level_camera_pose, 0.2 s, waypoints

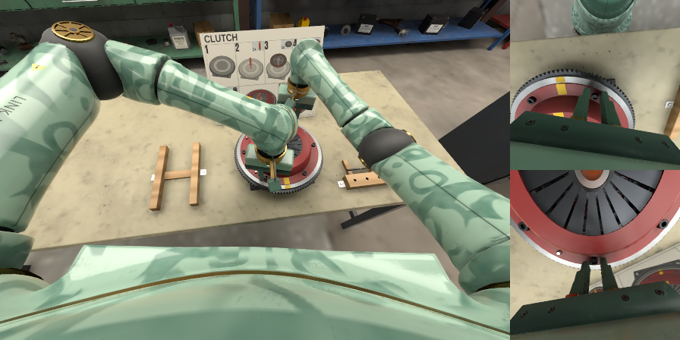R 127 446 454, 0 100 0, -98 0 18, 20. L 34 445 225, 0 100 0, -98 0 18, 19. Base. Camera 528, 0 87 49, 100 0 0
R532611364500600500402500518020 L509611306500600500402500518019 B500500500

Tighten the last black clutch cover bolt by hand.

R531612364500600500401500489020 L509611306500600500401500489019
